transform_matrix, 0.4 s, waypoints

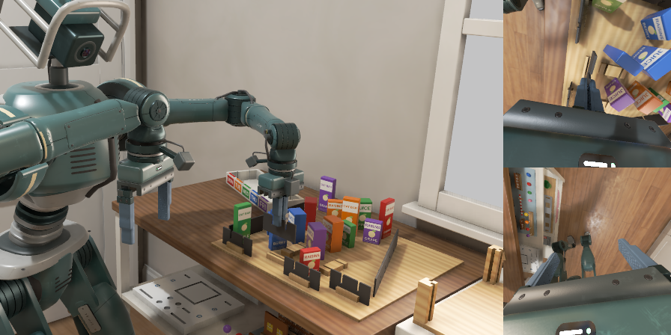R 364 -202 243, 0 0 -100, 0 -100 0, 110. L 473 226 116, 1 0 -100, 44 90 1, 3. Base. Camera 866 -1038 647, -33 90 -29, 93 36 4
right matrix: 1.000 0.000 0.000 0.364 0.000 -1.000 0.000 -0.202 0.000 0.000 -1.000 0.243; gripper: 0.110
left matrix: -0.899 0.439 0.009 0.473 0.439 0.899 0.004 0.226 -0.006 0.008 -1.000 0.116; gripper: 0.003
base: 0.000 0.000 0.000

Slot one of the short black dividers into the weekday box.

left matrix: -0.915 0.404 0.005 0.462 0.404 0.915 0.002 0.258 -0.004 0.004 -1.000 0.181; gripper: 0.000
